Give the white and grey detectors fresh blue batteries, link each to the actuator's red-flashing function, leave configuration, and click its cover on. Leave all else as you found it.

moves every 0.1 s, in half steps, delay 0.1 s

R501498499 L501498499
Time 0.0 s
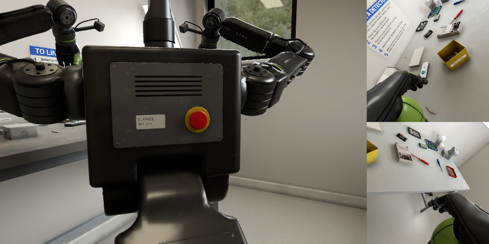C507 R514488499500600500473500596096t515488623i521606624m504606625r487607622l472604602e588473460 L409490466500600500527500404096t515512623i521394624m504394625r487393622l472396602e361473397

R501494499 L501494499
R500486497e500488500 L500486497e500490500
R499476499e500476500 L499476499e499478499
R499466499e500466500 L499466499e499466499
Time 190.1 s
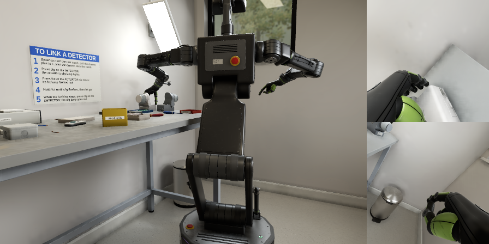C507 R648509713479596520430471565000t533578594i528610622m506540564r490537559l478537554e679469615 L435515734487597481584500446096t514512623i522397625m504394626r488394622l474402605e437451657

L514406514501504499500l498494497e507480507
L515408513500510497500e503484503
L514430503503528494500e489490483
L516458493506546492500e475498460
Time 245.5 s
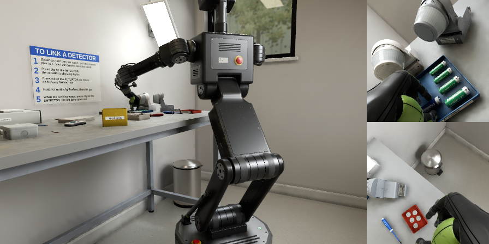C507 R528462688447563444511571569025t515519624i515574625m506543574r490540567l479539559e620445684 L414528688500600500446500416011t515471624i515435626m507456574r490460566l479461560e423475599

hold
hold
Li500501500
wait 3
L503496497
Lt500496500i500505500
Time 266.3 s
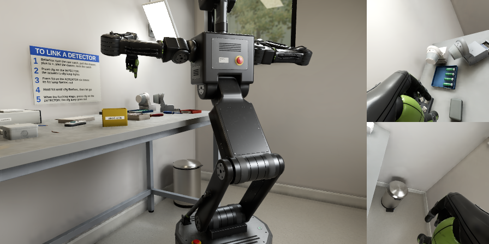C507 R601473698500600499450500586013t515527624i515567625m506543575r490540567l478539559e671450634 L425473641500600500518500402012t515472624i515434625m506457574r490459566l479461559e418446545

Lt504498500i500496501m500500501
Lt527487497i499476500m499499514r500501507l500500501
Lt546468485i503452493m497470546r499493532l499500516
Lt545451469i507437478m496418544r494453553l493479540
Lt521444458i510451476m498399514r494408532l482437537
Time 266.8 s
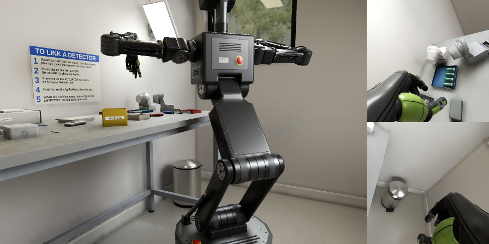C507 R601473698500600499450500586013t515527624i515567625m506543575r490540567l478539559e671450634 L425473641500600500518500402016t553452617i516398623m504444610r489459588l478462570e418446545

Lt495454463i509472480m501425485r494410501l480421509
Lt488472477i505489489m502470482l486443489
Lt496491492i503497497m501494495l497482490
Lt497503505i502507506m500523514r501506504l500498498
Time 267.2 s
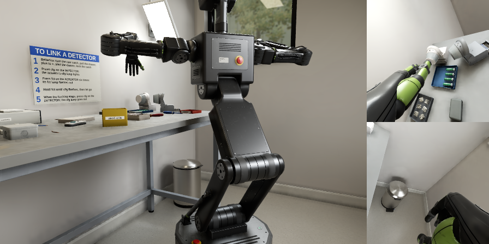C507 R601473698500600499450500586013t515527624i515567625m506543575r490540567l478539559e671450634 L425473641500600500518500402027t560398574i526358599m504353608r483362605l459383591e417446545

Lt493512514i502518516m501580512r503554517l503523512
Lt483517517i502524518m501603472r506594491l513562505
Lt476518514i502519512m501575444r506585451l518576473
Lt481512506i501511506m500528450r503545444l513552455
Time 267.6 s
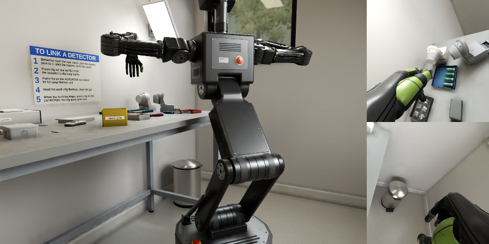C507 R601473698500600499450500586013t515527624i515567625m506543575r490540567l478539559e671450634 L425473641500600500518500402000t543415592i529382618m505458589r489455596l471447596e418446545

Lt489505502i500508504l507515461
Lt497502500m500500493r501500491l503500485
Lt500502501m500499495r500499494l501499495
Lt500502500r500499495l501500496 B501498499
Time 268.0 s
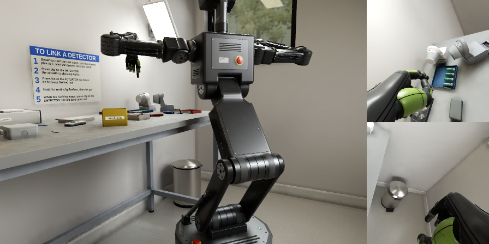C507 R601473698500600499450500586013t515527624i515567625m506543575r490540567l478539559e671450634 L425473641500600500518500402000t533420594i529389621m505461566r490464563l478463558e418446545

Lr500499496 B502493495
Ll500500498 B504485490
B507476485
B509468480
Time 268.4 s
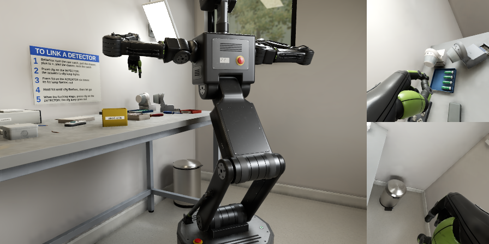C507 R609473700500600500452500588013t515527624i515567625m506543575r490540567l478539559e677450634 L431473648501600500515500401000t533421594i529390622m505460564r490463559l478463554e422446552

B511461476
B512456472
B513450468
B515446465
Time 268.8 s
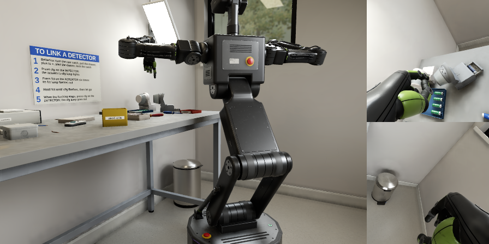C507 R632474705500600499459500591013t515527624i515567625m506543575r490540567l478539559e692451634 L451473667500600500508500400000t533421594i529390622m505460564r490463559l478463554e432446568

B516441463
B516438461
B516437460
B517436459
